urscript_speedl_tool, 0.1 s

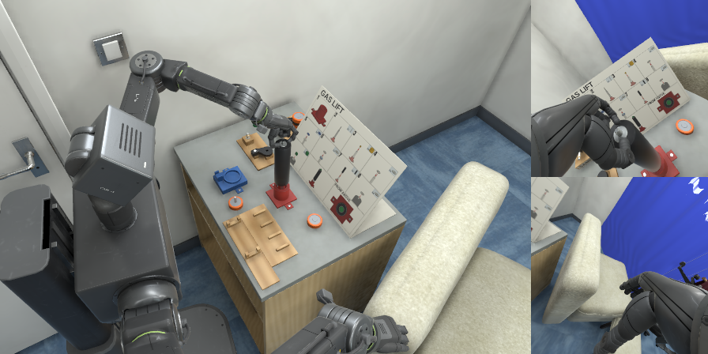R 202 819 269, 0 100 0, 95 0 31, 81, tips 13 -10 103, 18 89 104, 3 90 105, -11 90 102, -24 88 86. L 46 871 858, 9 98 -15, -88 1 -47, 14, tips 15 -20 91, 15 -57 92, 5 -37 53, -8 -35 47, -18 -35 43. Base. Camera 1865, -1 77 64, 100 1 0

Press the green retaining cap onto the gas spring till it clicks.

speedl(in_tool([0.000, 0.000, 0.000, 0.00, 0.00, 0.00]), a=5) # right
rq_move(0) # right
set_thumb([0.000, 0.000, 0.000]) # right
set_index([0.000, 0.000, 0.000]) # right
set_middle([0.000, 0.000, 0.000]) # right
set_ring([0.000, 0.000, 0.000]) # right
set_little([0.000, 0.000, 0.000]) # right
speedl(in_tool([0.000, 0.000, 0.000, 0.00, 0.00, 0.00]), a=5) # left
rq_move(200) # left
set_thumb([0.000, 0.000, 0.000]) # left
set_index([0.000, 0.000, 0.000]) # left
set_middle([0.000, 0.000, 0.000]) # left
set_ring([0.000, 0.000, 0.000]) # left
set_little([0.000, 0.000, 0.000]) # left
set_base([0.000, 0.000, 0.00])
